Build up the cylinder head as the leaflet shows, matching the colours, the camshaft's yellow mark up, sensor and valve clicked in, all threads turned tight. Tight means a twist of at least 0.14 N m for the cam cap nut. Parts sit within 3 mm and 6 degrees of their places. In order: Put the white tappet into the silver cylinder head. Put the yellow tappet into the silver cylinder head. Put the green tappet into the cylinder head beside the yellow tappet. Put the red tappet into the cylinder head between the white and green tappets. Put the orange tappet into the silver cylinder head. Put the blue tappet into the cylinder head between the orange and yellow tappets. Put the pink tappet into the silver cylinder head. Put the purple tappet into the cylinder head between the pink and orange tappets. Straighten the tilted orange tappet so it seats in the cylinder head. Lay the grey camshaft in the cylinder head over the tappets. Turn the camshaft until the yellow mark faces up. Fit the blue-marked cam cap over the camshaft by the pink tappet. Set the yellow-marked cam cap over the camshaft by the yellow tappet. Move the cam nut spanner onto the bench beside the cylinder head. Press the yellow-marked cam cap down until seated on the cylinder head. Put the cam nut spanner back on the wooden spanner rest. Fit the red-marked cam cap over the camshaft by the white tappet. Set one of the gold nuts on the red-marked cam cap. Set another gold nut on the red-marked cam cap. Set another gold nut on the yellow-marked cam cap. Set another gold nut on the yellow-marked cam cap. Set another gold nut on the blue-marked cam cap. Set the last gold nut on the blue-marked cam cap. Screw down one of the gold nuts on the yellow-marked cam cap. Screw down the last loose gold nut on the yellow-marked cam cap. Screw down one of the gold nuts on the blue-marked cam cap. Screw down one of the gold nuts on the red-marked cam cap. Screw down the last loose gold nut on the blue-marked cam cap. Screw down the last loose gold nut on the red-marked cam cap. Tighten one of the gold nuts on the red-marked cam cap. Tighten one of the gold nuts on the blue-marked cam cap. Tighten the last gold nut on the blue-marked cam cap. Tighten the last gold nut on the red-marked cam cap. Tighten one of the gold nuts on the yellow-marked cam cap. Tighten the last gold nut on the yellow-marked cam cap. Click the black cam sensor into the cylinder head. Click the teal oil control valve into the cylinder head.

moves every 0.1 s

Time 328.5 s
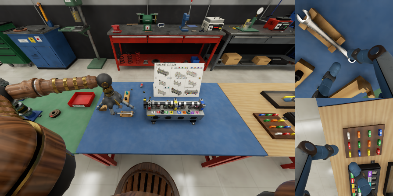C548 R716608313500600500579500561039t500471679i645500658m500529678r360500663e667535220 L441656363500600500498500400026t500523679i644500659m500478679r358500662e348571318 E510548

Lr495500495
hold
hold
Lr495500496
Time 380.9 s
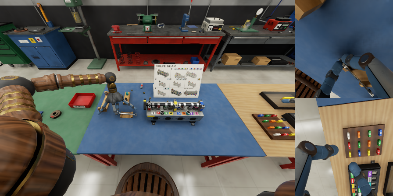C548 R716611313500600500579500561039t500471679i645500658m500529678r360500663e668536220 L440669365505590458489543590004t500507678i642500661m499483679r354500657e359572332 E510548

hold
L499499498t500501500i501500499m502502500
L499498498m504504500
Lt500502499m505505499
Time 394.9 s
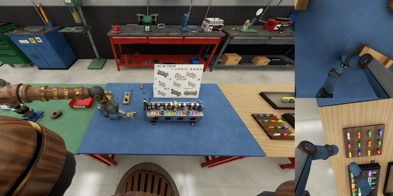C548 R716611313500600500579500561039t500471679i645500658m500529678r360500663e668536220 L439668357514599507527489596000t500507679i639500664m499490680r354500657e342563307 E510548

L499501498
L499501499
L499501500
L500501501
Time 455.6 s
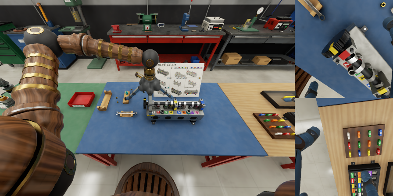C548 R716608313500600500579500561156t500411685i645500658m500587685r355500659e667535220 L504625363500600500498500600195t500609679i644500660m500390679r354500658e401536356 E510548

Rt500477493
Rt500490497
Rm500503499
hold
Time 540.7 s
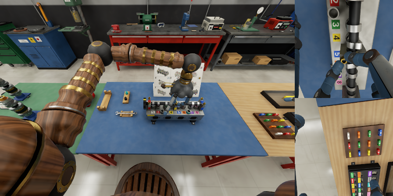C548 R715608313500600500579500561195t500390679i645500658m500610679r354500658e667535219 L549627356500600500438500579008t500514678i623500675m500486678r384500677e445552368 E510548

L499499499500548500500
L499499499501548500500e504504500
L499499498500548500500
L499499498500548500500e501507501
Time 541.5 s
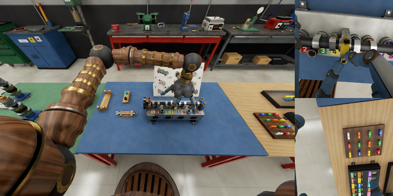C548 R715607313500600500579500561195t500390679i645500658m500610679r354500658e667535220 L549627356500600500572500569008t500514679i623500675m500486679r385500677e445556368 E510548

L499499499500540500500
L499499499500522499500
L499500499500507499500
hold
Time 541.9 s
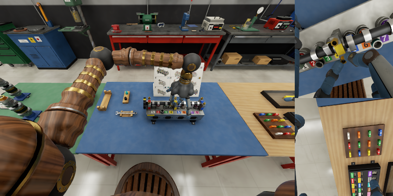C548 R715607313500600500579500561195t500390679i645500658m500610679r354500658e667535220 L549627356500600500593500537008t500514678i623500675m500486679r385501677e445558368 E510548

hold
L499499499500496500500t500495497i504500498m500507496
L499498499500491500500t500499499i501500499m500502499
L499498499500481500500t500501500i499500500m500499500
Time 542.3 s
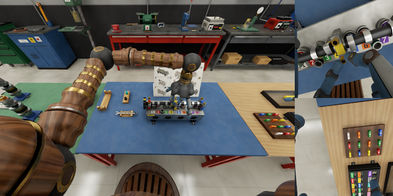C548 R715607313500600500579500561195t500390679i645500658m500610679r354500658e667535220 L549627356500600500590500543009t500514678i624500674m501485679r385501677e445557368 E510548

L499498499500471500500t500501500i499500501m499499500e502496500
L499498499500462500500t500502500i496500502m499498500
L498499499501456500500t500503500m499498500e504493499
L498500499500454500500t500503500i503500499m499497499r494500497
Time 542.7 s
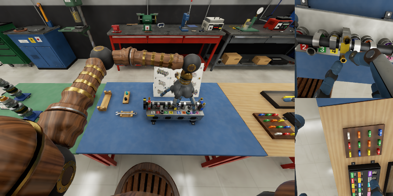C548 R715608313500600500579500561195t500390679i645500658m500610679r354500658e667535220 L549627356500600500555500584014t500517679i620500676m500483679r385501677e445556368 E510548

L499498499500454500500t500502500i504500498e504495499
L499498499500454500500i511500494r487500493
L499499499500454500500i515500490r484500491e502497500
L499499499500454500500i516500488r484500490e501496500
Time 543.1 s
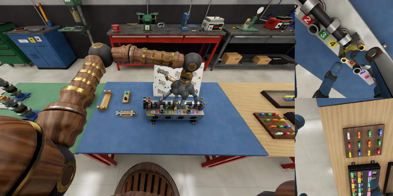C548 R715608313500600500579500561195t500390679i645500658m500610679r354500658e667535220 L549627356500600500487500599018t500519679i630500670m500481678r372500671e445553368 E510548

L498500499500454500500i513500490r486500490e504493499
L498500499500454500500i508500493r489500491
L499499499500454500500i506500495r492500493e504495499
L499499499500454500500i503500497
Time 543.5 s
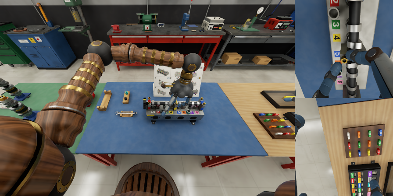C548 R715608313500600500579500561195t500390679i645500658m500610679r354500658e667535220 L549627356500600500426500567019t500519679i642500661m500481678r357500660e445550367 E510548

L499499499500454500500i505500496r497500498e504494499
L499499499500454499500i503500497
L499499499500454499500e502494499
L498499499500454500500
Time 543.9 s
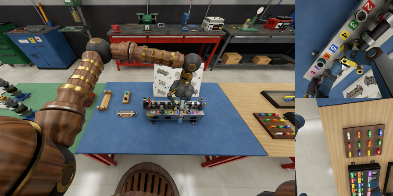C548 R715608313500600500579500561195t500390679i645500658m500610679r354500658e667535220 L549627356500600500400500503019t500519679i645500658m500481678r353500657e445548367 E510548

L499499500500454500500e503494499
L499499500500453500500
L499499499500452500500e504491498
L499499499500452499500
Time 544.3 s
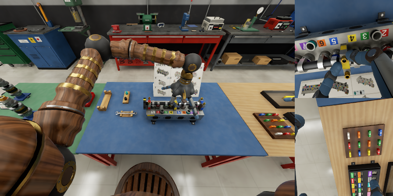C548 R715608313500600500579500561195t500390679i645500658m500610679r354500658e667535220 L549627356500600500423500436019t500519679i646500657m500481678r354500657e446544366 E510548

L499499499500452499500e503491498
L498499499500452500500
L498499499500452500500e504492498
L499499499500452499500
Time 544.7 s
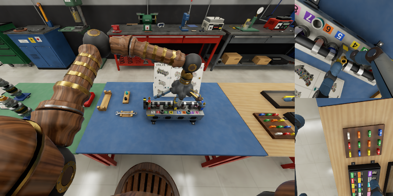C548 R715608313500600500579500561195t500390679i645500658m500610679r354500658e667535220 L549627356500600500486500401019t500519679i646500657m500481678r354500657e446540365 E510548

L499500499500452499500e503492498
L498500499500452500500e505489497
L498500499500453500500
L499500499500458499500e504491497
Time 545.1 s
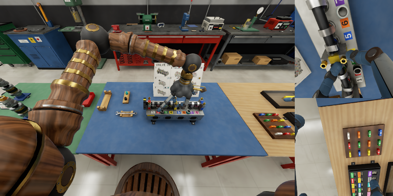C548 R715608313500600500579500561195t500390679i645500658m500610679r354500658e667535220 L549627356500600500556500417019t500519679i646500657m500481678r354500657e447535364 E510548

L499500499500476499500
L499499499500493500500
hold
hold
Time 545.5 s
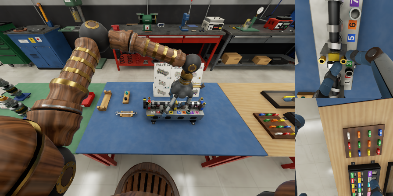C548 R715608313500600500579500561195t500390679i645500658m500610679r354500658e667535220 L549628356500600500572500431019t500519679i646500657m500481678r354500657e448533363 E510548

Lt500497500m500502500
L499498499500502500500t500495500m500504500
Lt500495500
L499499499500503499500t500495500m500504500
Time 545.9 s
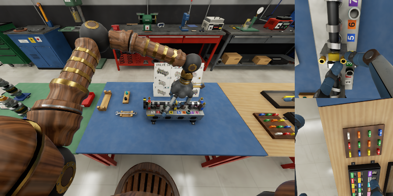C548 R715608313500600500579500561195t500390679i645500658m500610679r354500658e667535220 L549627356500600500571500429012t500515679i646500657m500483679r354500657e448533363 E510548

L498499499500508499500t500499500m500505500
L498499499500515500500t500498498i499500501m501504498
L499500499500529500500t500494496i494500505m501508495r503500503e504508502
L499500499500542500500t500491495i493500506m501511493r508500507
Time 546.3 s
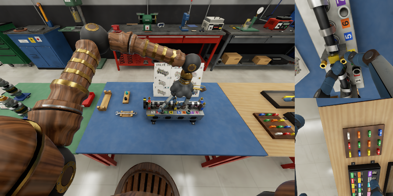C548 R715608313500600500579500561195t500390679i645500658m500610679r354500658e667535220 L549627356500600500543500410009t500514679i643500660m500485679r355500659e447535364 E510548

L499499499500547500500i492500506r509500507
L499499499500548500500i492500506m500511494r509500507e503512503
L499499499500548500500i492500506r508500506
L499499499501548500500i492500505r508500505e501512503
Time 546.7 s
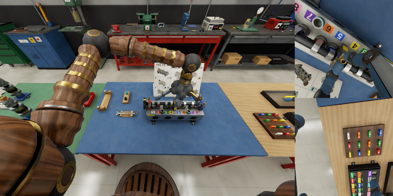C548 R715608313500600500579500561195t500390679i645500658m500610679r354500658e667535220 L549628356500600500472500404008t500513678i634500667m499485678r366500667e446540366 E510548

L499499499500548500500i492500505r508500505e503510502
L499499499500548500500i492500505m501511494r508500505
L499499499500547500500i492500505r508500505e502511502
L499499499500547500500i491500505r507500504
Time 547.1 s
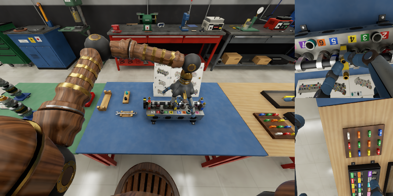C548 R715608313500600500579500561195t500390679i645500658m500610679r354500658e667535220 L549627356500600500415500447008t500513678i624500673m499485678r376500674e446545366 E510548

L499499499500548500500i492500504e502510502
L499499499500548500500
L499499499500548500500i496500502r502500501e503507501
L500499499500548500500
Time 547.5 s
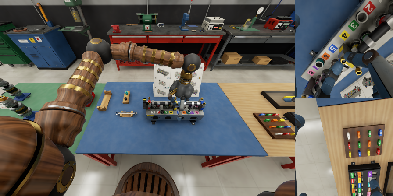C548 R715608313500600500579500561195t500390679i645500658m500610679r354500658e667535219 L549627356500600500402500518008t500513679i617500677m499485678r380501675e445549367 E510548

L500499498501548500500e503507501
L499499498500548499500
L499499498500547500500r502499500e502507501
L499499499500547500500
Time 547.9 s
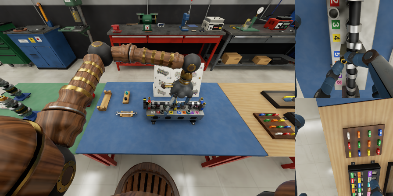C548 R715608313500600500579500561195t500390679i645500658m500610679r354500658e667535219 L549628356500600500438500579008t500514679i616500677m499486678r382500676e445552367 E510548

L499499498500548500500t500491495m502510494r502500501e502507501
L499499498500548500500t500492495r502500501e502506501
L499499498500548500500e504503500
L499499498500548500500
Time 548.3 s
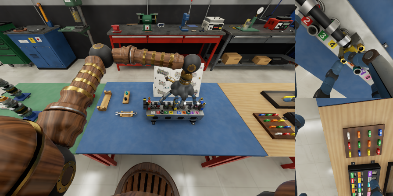C548 R715608313500600500579500561195t500390679i645500658m500610679r354500658e667535219 L549628356500600500507500600008t500514678i616500677m501486678r384500677e445554368 E510548

L499499498500548500500m500509495e501508501
L498499499500548499500
L498499499500548499500e502503500
L498499499500547500500
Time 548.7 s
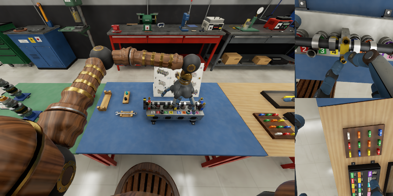C548 R715608313500600500579500561195t500390679i645500658m500610679r354500658e667535219 L549628356500600500572500569008t500514678i616500677m501486678r384500677e445556368 E510548

L499499499501545500500
L499499499500532500500e504503500
L498499499500513500500
hold
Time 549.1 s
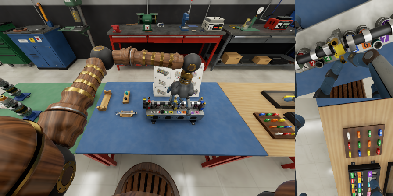C548 R715607313500600500579500561195t500390679i645500658m500610679r354500658e666535220 L549627356500600500592500538008t500514678i616500677m501486678r384500677e445557368 E510548

Lt500492496m498510495
Lm498509495
L499498499500498500500t500497498m499504498
L499498499500494500500t500500499m501500500
L499498499500485500500t500501500m500499500
